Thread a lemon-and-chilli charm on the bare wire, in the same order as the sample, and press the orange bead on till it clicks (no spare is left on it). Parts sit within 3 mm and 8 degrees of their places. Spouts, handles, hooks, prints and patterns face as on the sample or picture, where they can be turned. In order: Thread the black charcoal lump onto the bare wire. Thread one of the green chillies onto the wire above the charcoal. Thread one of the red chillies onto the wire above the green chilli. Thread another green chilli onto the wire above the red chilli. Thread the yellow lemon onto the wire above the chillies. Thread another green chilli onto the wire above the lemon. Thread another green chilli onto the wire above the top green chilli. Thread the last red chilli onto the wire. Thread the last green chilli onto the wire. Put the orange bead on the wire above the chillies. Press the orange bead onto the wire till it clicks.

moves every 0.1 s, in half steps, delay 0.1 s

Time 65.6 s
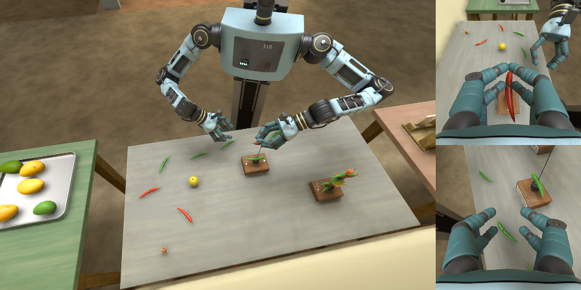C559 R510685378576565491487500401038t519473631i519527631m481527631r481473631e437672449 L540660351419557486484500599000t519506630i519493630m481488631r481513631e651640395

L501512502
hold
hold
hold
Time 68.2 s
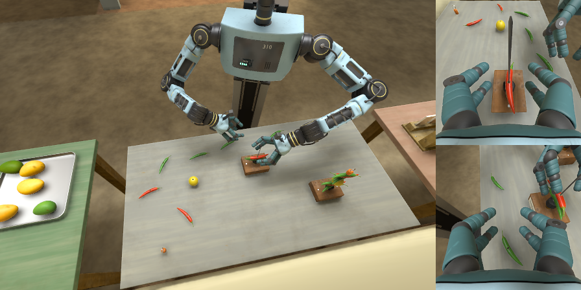C559 R526688382578562506507500400038t519473631i519527631m481527631r481473631e446676441 L546684351419557486484500599063t519540631i519461631m481461631r481540631e655643401

R575512521500474496500 L577416493
R575512521500474496500 L575408487501502493500
R575512521499476498500 L573406483
R575514519499478498500 L572404482500502494500
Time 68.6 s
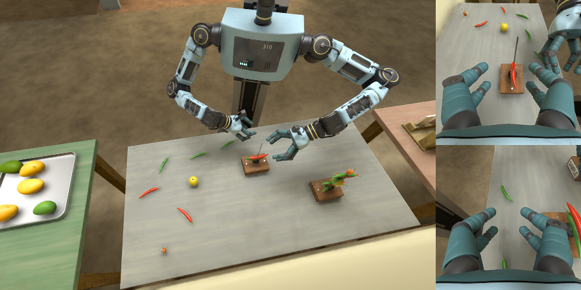C559 R539690386578560519523500403038t519473631i519527631m481527631r481473631e455679434 L559669349421560487484500599064t519540631i519460631m481460631r481540631e661634407

R575514519501480497500 L573408479500500496500
R574516522500480496500 L572418482502500495500
R574516522500480496500 L568428486502500495500
R574520522499480498500 L555448491
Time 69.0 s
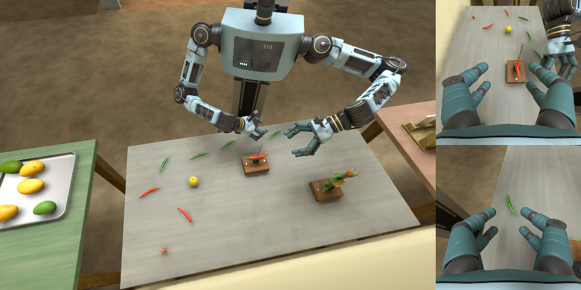C559 R554693389576558530537500407038t519473631i519527631m481527631r481473631e464680429 L573653345423563488484500599064t519540631i519460631m481460631r481540631e664627411

R573520520499480498500 L539464495
R568522520499482498500 L519482499
R564524519501482497500 L507492501499500498500
R551524518501486497500 L501498502
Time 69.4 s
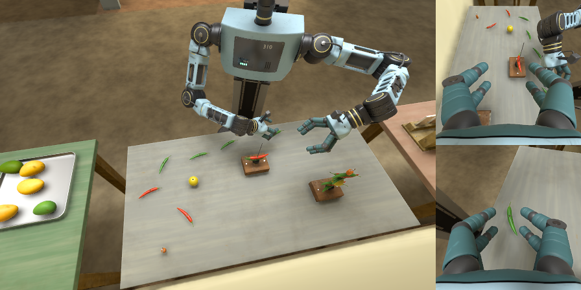C559 R565696392572557538547500412038t519473631i519527631m481527631r481473631e474680424 L579648344424564488484500599064t519540631i519460631m481460631r481540631e664626412

R539522517499488498500
R526518511500490500500
R517516510500492500500
hold
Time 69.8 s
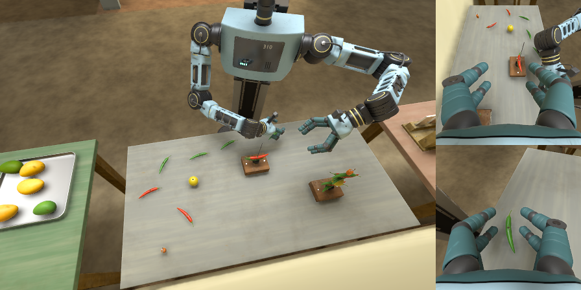C559 R572700395569557545554500416038t519473631i519527631m481527631r481473631e479680423 L579648344424564487484500599064t519540631i519460631m481460631r481540631e664625412

hold
R499502503
hold
hold
R501514504t500505500i500495500m500496500r500505500
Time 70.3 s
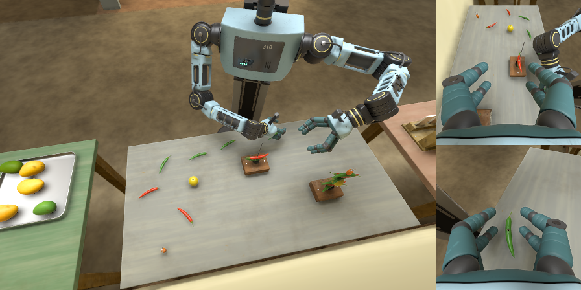C559 R573700395569556545554500416038t519473631i519527631m481527631r481473631e480680423 L579648344424564487484500599064t519540631i519460631m481460631r481540631e664625412

R502526506500498500500
R505536507t500505500i500495500m500496500r500505500
R505536507t500505500i500495500m500496500r500505500
R505530507t500505500i500495500m500496500r500505500
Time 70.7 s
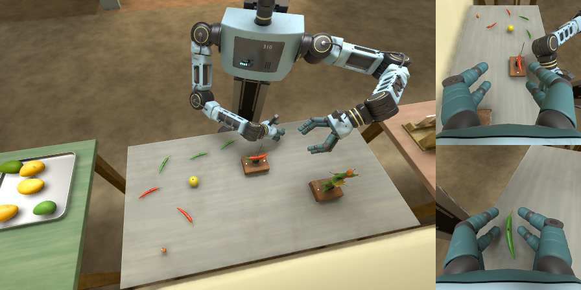C559 R573705396569556546555500417027t519479631i519522631m481523631r481478631e481680424 L579648344424564487484500599064t519540631i519460631m481460631r481540631e664625412

R504522505t500505500i500495500m500496500r500505500
Rt500505500i500495500m500496500r500505500
R501506504t500505500i500495500m500496500r500505500
Rt500505500i500495500m500496500r500505500
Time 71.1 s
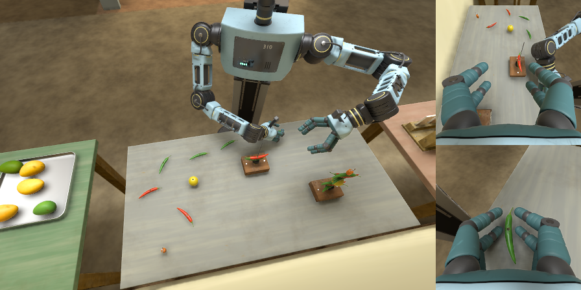C559 R574708396569556546555500417015t519485631i519516631m481518631r481483631e481681424 L579648344424564487484500599064t519540631i519460631m481460631r481540631e664625412

R501504504t500505500i500495500m500496500r500505500
Rt500505500i500495500m500496500r500505500
R503504503t500505500i500495500m500496500r500506500
Rt500505500i500495500m500501500r500506500
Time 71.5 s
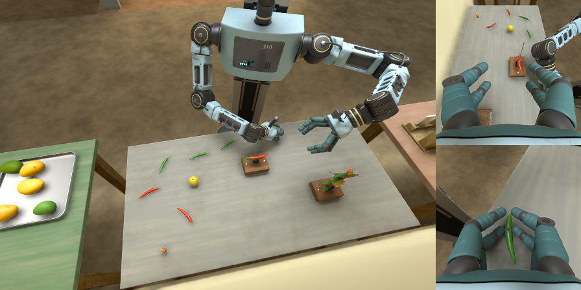C559 R574708397569556546555500417002t519492631i519510631m481514631r481487632e481681424 L579648344424564487484500599064t519540631i519460631m481460631r481540631e664625412

R503504503t500505500i500495500r500501499
Rt500502500i500497500m500499500r500502499
R501502504t500502498i500495497m500493498r500507497
R498488501497504499500t500502498i500496497r500507498
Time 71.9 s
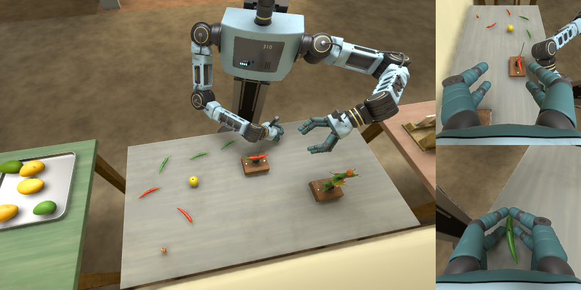C559 R575708397569556546555500417000t519494631i519508631m481515631r481488631e482681424 L579648344424564487484500599064t519540631i519460631m481460631r481540631e664626412

R494468496497508499500
R483438485499514498500
R472418474500520500500
R462404464500524500500
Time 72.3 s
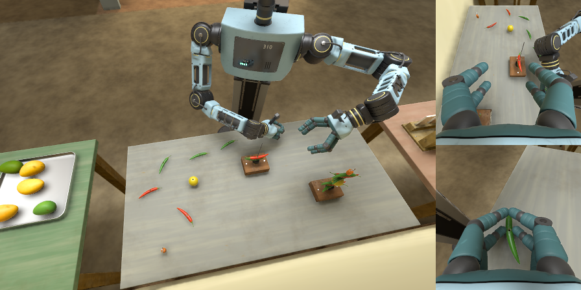C559 R573699394572557540549499413000t519494630i519507630m481514631r481489631e478680424 L579648344424564487484500599064t519540631i519460631m481460631r481540631e664626412

R457400457500526500500
R453398452502526499500
R453398448502524499500
R454398445500522500500
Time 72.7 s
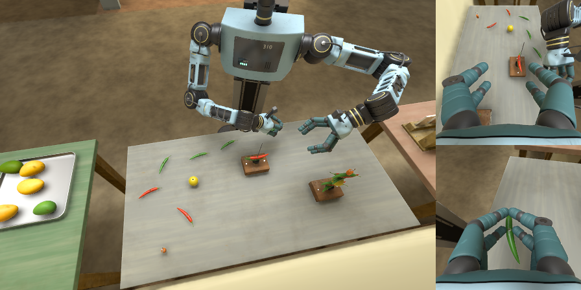C559 R564679384578557527533500406000t519494630i519507630m481514631r481489631e473677421 L579648344424564487484500599064t519540631i519460631m481460631r481540631e664625412

R455400443499520498500
R457404437499516498500
R458408433499514498500
R456416423500512500500
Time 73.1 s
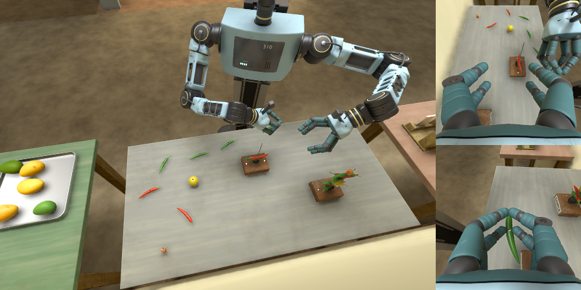C559 R558664374580557520524499403000t519494630i519507630m481514631r481489631e470670414 L579648344424564487484500599064t519540631i519460631m481460631r481540631e664625412

R451428416500510500500
R446450410500510500500
R444474410500508500500
R451494427500506500500
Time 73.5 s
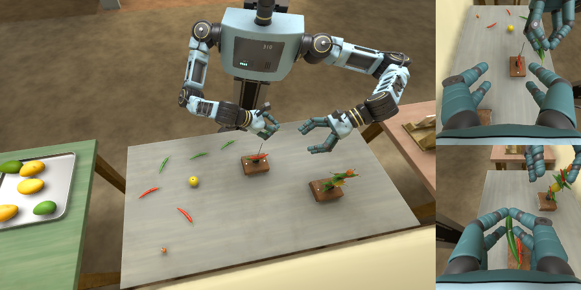C559 R547653357581557515519500402000t519494630i519507630m481514631r481489631e470661407 L579648344424564487484500599064t519540631i519460631m481460631r481540631e664625412

R463506446
R478508472498504501500
hold
R497504499
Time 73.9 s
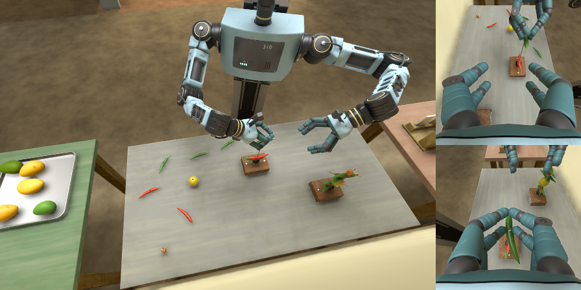C559 R544654351581557514517500401000t519494630i519507630m481514631r481489631e469658405 L579648344424564487484500599064t519540631i519460631m481460631r481540631e664625413

hold
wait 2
R498508505
R494516507500502500500
R494524507500504500500
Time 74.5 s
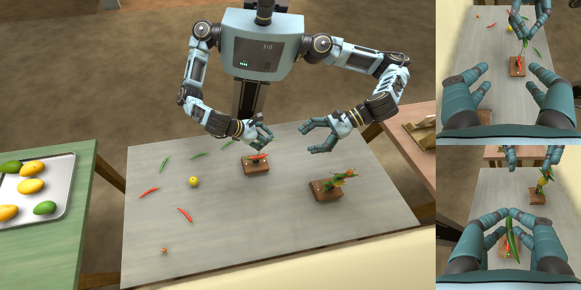C559 R544655351581557513516500401000t519494630i519507630m481514631r481489631e469659405 L579648344424564487484500599064t519540631i519460631m481460631r481540631e664625412

R495526504
R499526503500504500500
R501530502500504500500
R501546502500504500500
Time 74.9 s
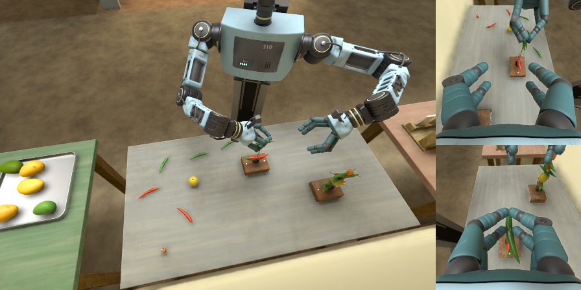C559 R543659352582557511514500401000t519494630i519507630m481515631r481489631e468662407 L579648344424564487484500599064t519540631i519460631m481460631r481540631e664625412

R499566503500504500500
R499586503500504500500
R499596503500504500500
R499594503500504500500
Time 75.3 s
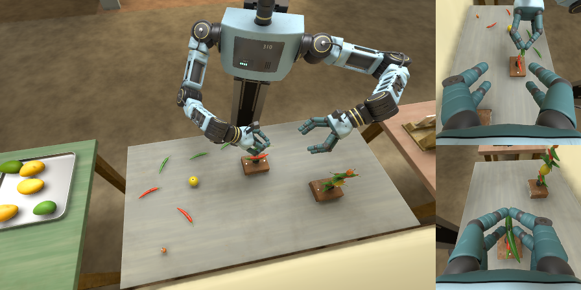C559 R543670352582557510512500401000t519494630i519507630m481515631r481489631e468667412 L579648344424564487484500599064t519540631i519460631m481460631r481540631e664625412

R499588503500504500500
R499568503500504500500
R499548503498504501500
R499524503498504501500
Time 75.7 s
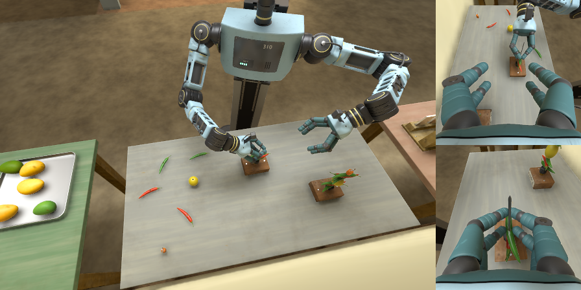C559 R543684352582556508509500400000t519494630i519507630m481515631r481489631e468671416 L579648344424564487484500599064t519540631i519460631m481460631r481540631e664626412

hold
R501502502
hold
hold
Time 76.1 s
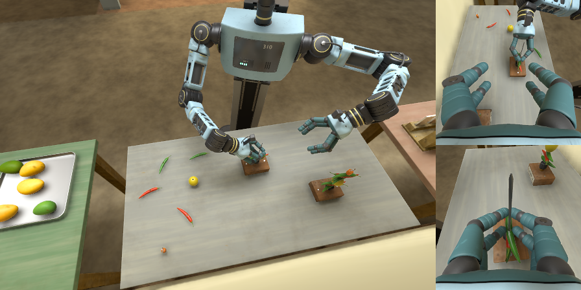C559 R543686352582557506508500400000t519494630i519507630m481514631r481489631e468672416 L579648344424564487484500599064t519540631i519460631m481460631r481540631e664625412

hold
L497502503
Rt500499500i500499500m500497499r500503499 L490504502500498500500
R499500503t500490501i500508501m500504500r500495500 L478508500500496500500
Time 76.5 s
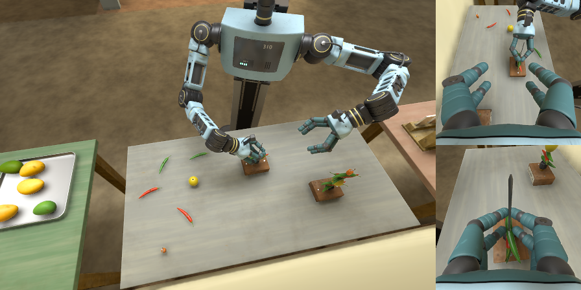C559 R543686352582557506508500400000t519494630i519507630m481514631r481489631e468672416 L578648344424564487484500599064t519540631i519460631m481460631r481540631e664626412

R499498503t500482501i500517501m500511500r500487500 L462510498501492497500
R496496501t500481500i500519500m500512500r500485500 L448512495501486497500
R483488500i500514500 L435508494501482497500
R466480496 L426506493499480498500
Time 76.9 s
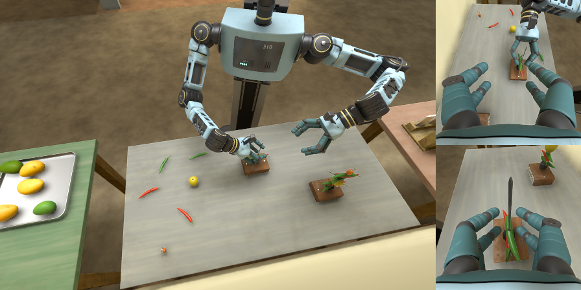C559 R543685352582557506508500400033t519475631i519524631m481525631r481476631e468672416 L570650343426565483477500597064t519540631i519460631m481460631r481540631e662629408

R439468492500504500500 L422502495499480498500e469522450
R416460484500506500500 L420502494499480498500e466518447
R398460477500512500500 L420502494499480498500
R390466469500518500500 L420504494499480498500
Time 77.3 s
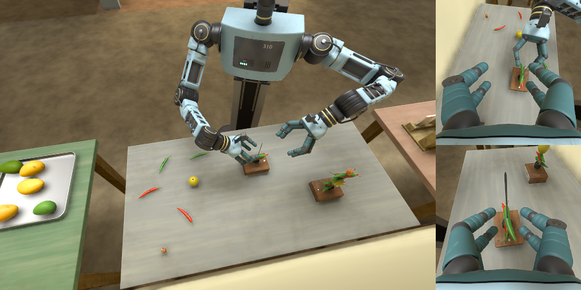C559 R530679349582557503505500400038t519473631i519527631m481527631r481473631e461669417 L557650341430566474465500594064t519540631i519460631m481460631r481540631e656633398

R388480463500526500500 L422508493500482500500
R388492463500530500500 L422512493500484500500
R391504466500536500500 L422518495500486500500
R396512471501540502500 L422520495501486497500
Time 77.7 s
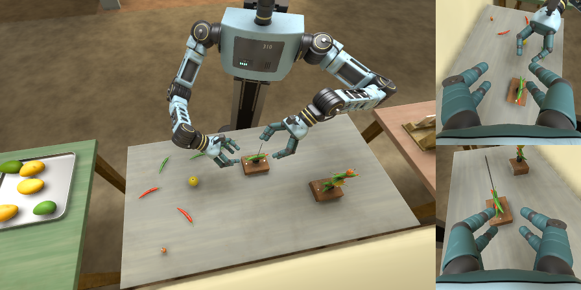C559 R510676342582557489487500401038t519473631i519527631m481527631r481473631e453668420 L543652339433567468456500590064t519540631i519460631m481460631r481540631e646637388

R402520481501544502500 L422524495501488497500
R409524494501544502500 L424528494501490497500
R418524511501544502500 L427532495499492498500
R424522524501544504500 L428534497499492498500
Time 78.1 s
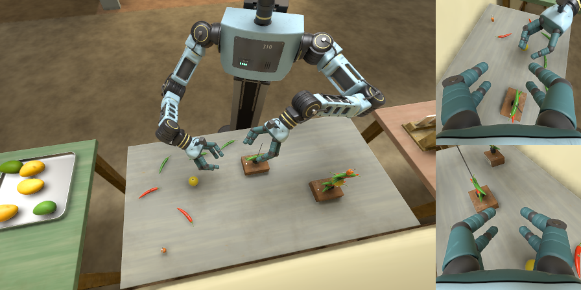C559 R492680340574558466459500409038t519473631i519527631m481527631r481473631e446670430 L528657338437568464450500587064t519540631i519460631m481460631r481540631e634640380

R428520540501546504500 L429536494499492498500
R427520555501544504500 L429538494
R428516568501544504500 L431542495502494499500e435514479
R427514575501544504500e456490621 L431542495502494499500
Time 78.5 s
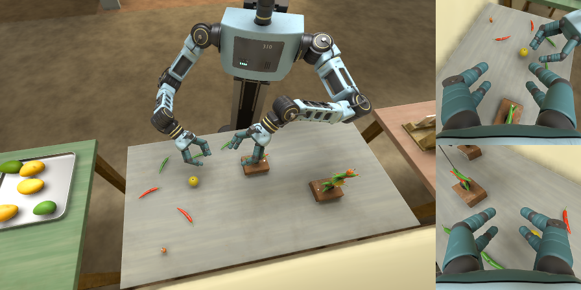C559 R479683349561560448435500424038t519473631i519527631m481527631r481473631e439672448 L515663337439569462447500585064t519540631i519460631m481460631r481540631e622644376

R425512580503542503500e461480623 L431544495501494497500
R421510582503542503500e472474623 L431544495499494498500
R414508580505540502500e487474617 L433544495499494498500
R410506575505540502500 L433546495
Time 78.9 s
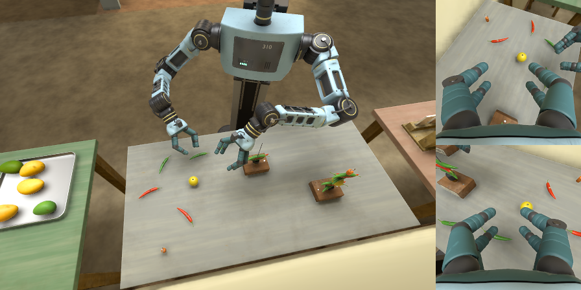C559 R464685363545562436418500442038t519473631i519527631m481527631r481473631e434669470 L503670335441570460444500583064t519540631i519460631m481460631r481540631e610646373

R405506564505536502500 L435548494502496499500
R409504552503532503500 L435548494502496499500
R424504535503524503500 L437548493501496497500
R444504522503518501500 L437550493501496497500
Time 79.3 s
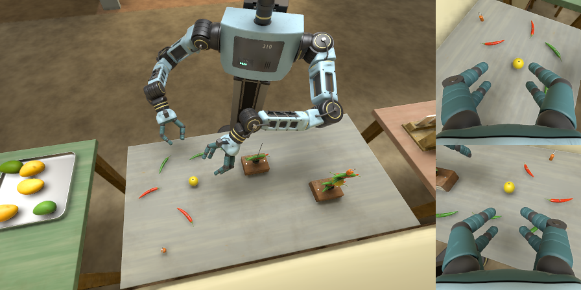C559 R450685370533563430410500457038t519473631i519527631m481527631r481473631e436667483 L493677334442571459442500581064t519540631i519460631m481460631r481540631e598649374

R468504511 L439552494501494497500
L439552492502494499500
L441552494502494499500
L445550492501494497500e430500518
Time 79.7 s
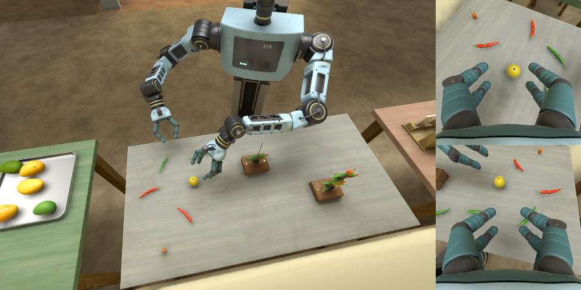C559 R446685372530564429408500461038t519473631i519527631m481527631r481473631e436667485 L481686333445572458439500580064t519540631i519460631m481460631r481540631e585651376

L457544494501494497500
L465538495501494497500
L479530496502494499500
L486524497
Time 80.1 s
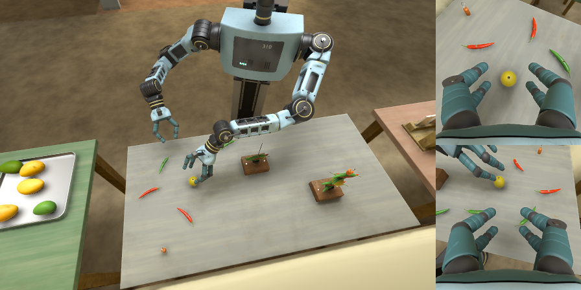C559 R446685371530564429408500461038t519473631i519527631m481527631r481473631e436667485 L474692331447573457437500577064t519540631i519460631m481460631r481540631e576650379

L495514498500496500500
hold
hold
hold
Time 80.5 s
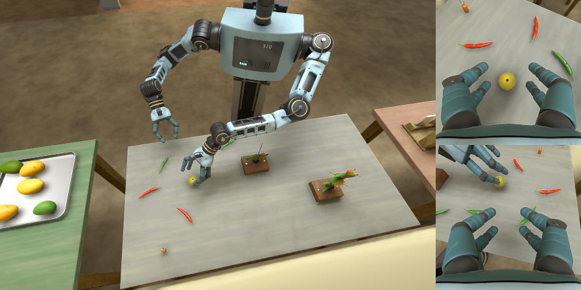C559 R446685372530564429408500461038t519473631i519527631m481527631r481473631e436667485 L473694331448573456435500576064t519540631i519460631m481460631r481540631e574651380

hold
hold
R503500503
L504500500
hold
R503500501
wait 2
R499504498500508500500 L501516502t500495500i500505500m500505500r500495500
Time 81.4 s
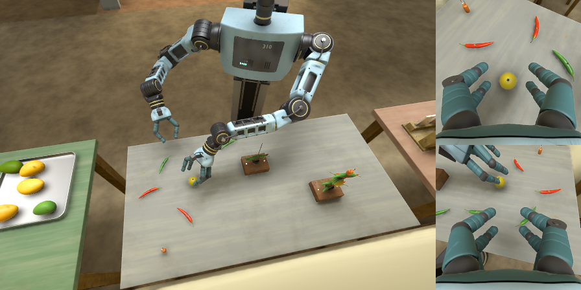C559 R446685372530564429408500461038t519473631i519527631m481527631r481473631e436667485 L473694331448573456435500576064t519540631i519460631m481460631r481540631e574651380

R496510491500516500500 L501532502
R493516483498528501500 L501544502t500495500i500505500m500505500
R490520476498538501500 L503548501t500495500i500505500m500505500r500495500
R486522471498544501500 L503550501t500495500i500505500m500505500r500495500
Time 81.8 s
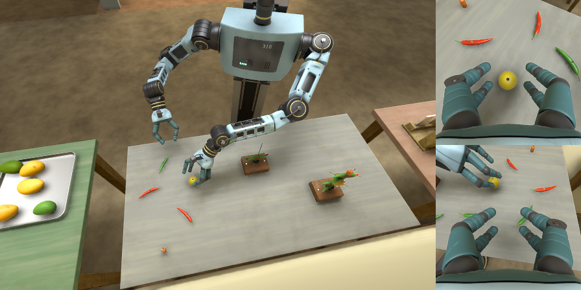C559 R445687369520564426403500474038t519473631i519527631m481527631r481473631e438669484 L473700331448573456435500576053t519534631i519465631m481465631r481535631e573653382

R485524467497546499500 L503546501t500495500i500505500m500505500r500495500
R483526464497546499500 L501538502t500495500i500505500m500505500r500495500
R482528462498546501500 L501528502t500495500i500505500m500505500r500495500
R482530462498546501500 Lt500495500i500505500m500505500r500495500
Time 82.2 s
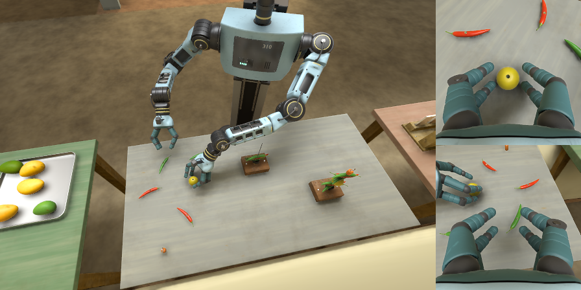C559 R441692362499563422400500501038t519473631i519527631m481527631r481473631e443676479 L473707331448573456435500576041t519528631i519471631m481471631r481530631e572655384

R482534462496546501500 Lt500494500i500505500m500505500r500494500
R483536464496544501500 Lt500494500i500505500m500505500r500494500
R487536467498542501500 Lt500494500i500505500m500505500r500494500
R490530476498534501500 Lt500494500i500505500m500505500r500494500
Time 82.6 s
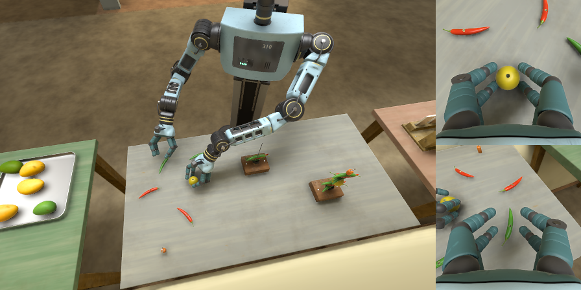C559 R437698356479562424404500527038t519473631i519527631m481527631r481473631e453684471 L473708331448573456435500576029t519521631i519476631m481476631r481524631e572656384

R496522484499524503500 L503498501t500494500i500505500m500505500r500494500
R500514494 L507484501498502501500t500494500i500505500m500505500r500494500
R501506497500506500500 L515464505498504501500t500499500i500505500m500501500r500499500e529488480
L532436509500504500500t500498499i500501500m500503499r500497499e552482468
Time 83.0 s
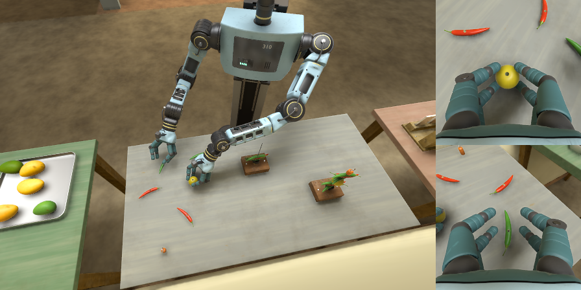C559 R436700353470561427407500537038t519473631i519527631m481527631r481473631e458686467 L474705331448573456436500577020t519516632i519480631m481478632r481520632e574655383

L549414515500504500500t500493497i500509497m500512496r500489496e570478461
L566400519t500487494i500517493m500520492r500480492e586478461
Re492498501 L575394521t500484493i500523490m500525489r500476489e590476466
L583394523i500521491m500524490r500477490e588472471
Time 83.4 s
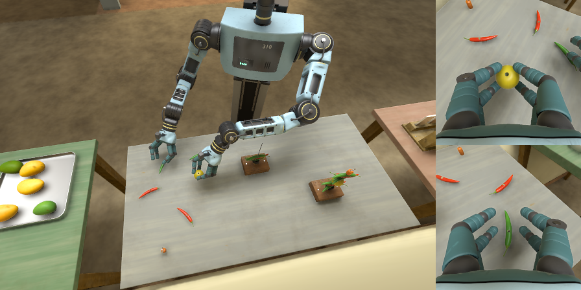C559 R436700353470562427407500538038t519473631i519527631m481527631r481473631e458687467 L484689333447573457437500578014t519513630i519483630m481481631r481518631e587652376

L584396522502502499500t499487495e586470478
L588400525502506499500t499488495r500477490e586468483
L590402524502508499500e588466488
L593406527500512500500
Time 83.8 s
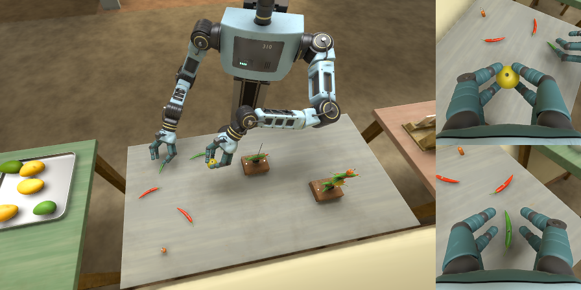C559 R436700353470562427407500538038t519473631i519527631m481527631r481473631e457686467 L501669338445573459440500580012t519512630i519484630m481481631r481517631e603646373

L595410526500516500500
L599418531501524497500
L603428532501532497500
R501502502 L607446535501540497500
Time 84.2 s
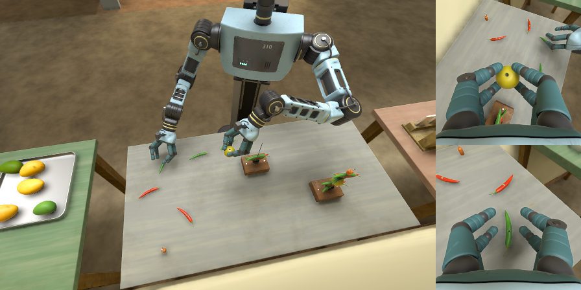C559 R436700353470562427407500538038t519473631i519527631m481527631r481473631e457686467 L518655343440573467452500588012t519512630i519484630m481481631r481517631e619641374

L609466536500546500500
L612488537500546500500
L609504536500542500500e605490561
L592512530502532499500
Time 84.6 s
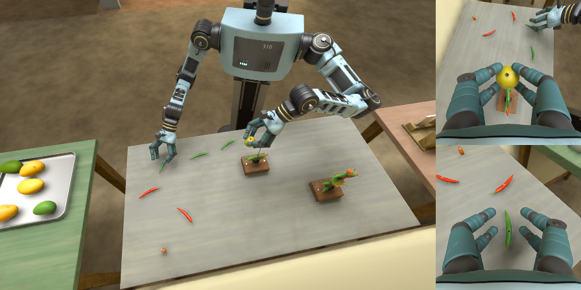C559 R436701353470562427407500538038t519473631i519527631m481527631r481473631e457686467 L534653349434573481473501596012t519512630i519484630m481481631r481517631e638640382

L567514522502524499500
L538510513
L517506506
Lt499489496
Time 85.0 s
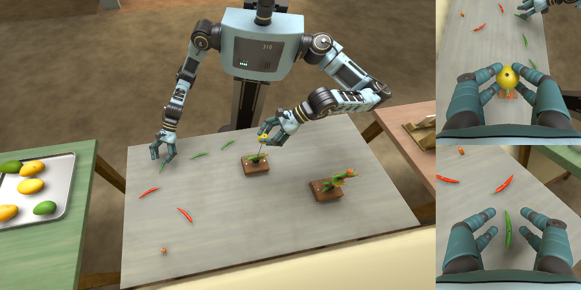C559 R436700353470562427407500538038t519473631i519527631m481527631r481473631e457686467 L543654351433573488483500599012t519512630i519484630m481481631r481517631e646639388

hold
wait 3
R499502503 L499502503
hold
hold
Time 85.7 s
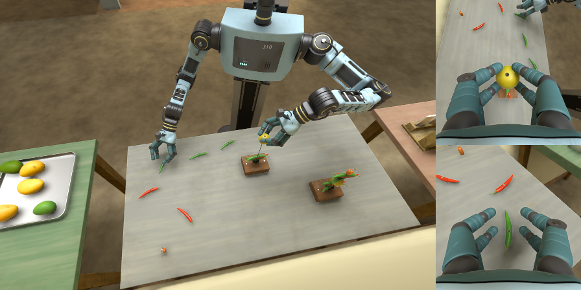C559 R436701353470562427407500538038t519473631i519527631m481527631r481473631e457686467 L543655351433573489483500599012t519512630i519484630m481481631r481517631e646639388

R499500503 L500510504
L500518506
L500526506
L501528504
L501528504
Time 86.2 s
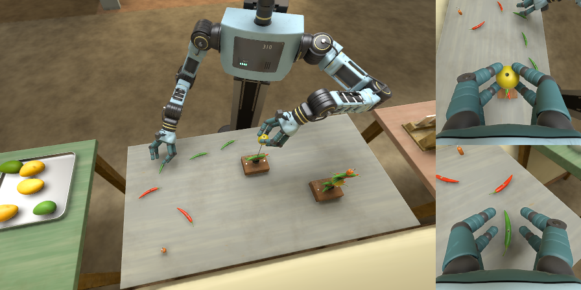C559 R436700353470562427407500538038t519473631i519527631m481527631r481473631e457686467 L543658352433573489483500599012t519512630i519484630m481481631r481517631e646640389

L501526504
hold
L500514504
hold
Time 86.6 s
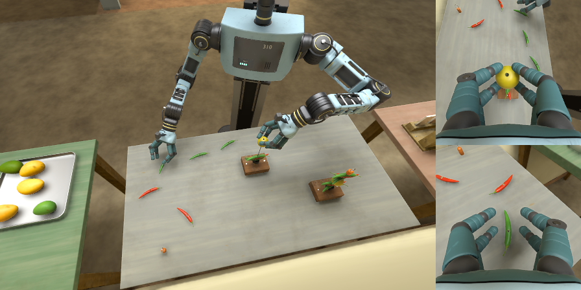C559 R436700353470562427407500538038t519473631i519527631m481527631r481473631e457686467 L543661352433573488483500599012t519512630i519484630m481481631r481517631e647641390

hold
hold
R501508502t500504500i500495500m500495500r500505500 L500522504
R500514500 L500544504
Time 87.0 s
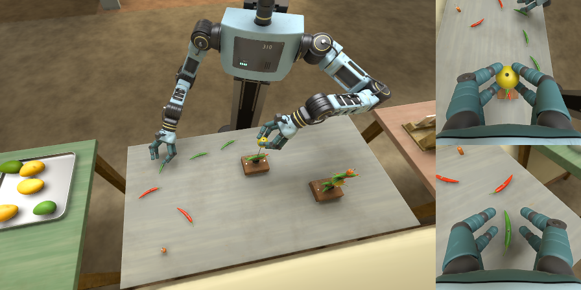C559 R436701353470562427407500538037t519473631i519526631m481527631r481474631e457686467 L543661352433573488483500599012t519512630i519484630m481481631r481517631e647641390

R500522500t500504500i500495500m500495500r500505500 L500572504
R497522499500502500500t500501500i500499500m500499500r500502500 L500590504i501520491r501478490
R497526499t500504499i500493498m500493498r500508498 L500596504
R497526499t500502500i500499500m500499500r500501500 L500590504
